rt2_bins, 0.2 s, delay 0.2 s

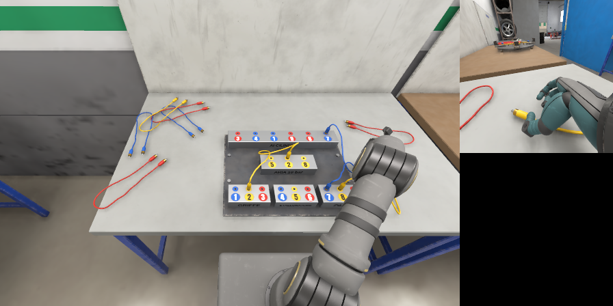R 510 -477 31, 60 -43 -67, -58 -81 0, 18, tips 14 18 90, 14 61 91, 5 37 62. Base. Head 0 50. Camera 17 158 651, 64 0 -77, 0 -100 0

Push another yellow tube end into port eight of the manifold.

0 135 123 118 128 128 124 197 128 128 128 128 128 128 128 128 128 128 128 128 128 128
